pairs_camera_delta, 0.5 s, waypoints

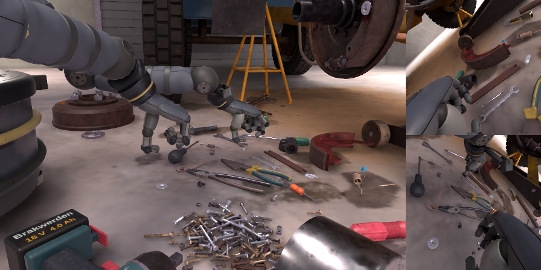R -72 37 650, -1 96 28, 87 -13 47, 23, tips 17 20 106, 17 73 108, 6 43 74, -10 40 66, -22 39 59. L 136 16 886, 16 92 35, -92 27 -29, 18, tips 17 -24 106, 17 -70 107, 6 -44 74, -10 -40 66, -21 -39 60. Camera 327, 1 -96 -29

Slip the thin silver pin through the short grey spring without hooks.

R: position x=-22 y=+52 z=+45 rotation rx=+0.3 ry=-11.4 rz=-3.8 grip=-1 thumb thumb_x=+0 thumb_y=+0 thumb_z=+0 index index_x=+0 index_y=-1 index_z=+0 middle middle_x=+0 middle_y=+0 middle_z=-1 ring ring_x=+0 ring_y=+0 ring_z=-1 little little_x=+0 little_y=+0 little_z=+0 | L: position x=+18 y=+17 z=+21 rotation rx=+0.4 ry=-2.9 rz=-2.0 grip=-1 thumb thumb_x=+0 thumb_y=+0 thumb_z=+0 index index_x=+0 index_y=+0 index_z=+0 middle middle_x=+0 middle_y=+1 middle_z=+0 ring ring_x=+0 ring_y=+0 ring_z=+0 little little_x=+0 little_y=+0 little_z=+0
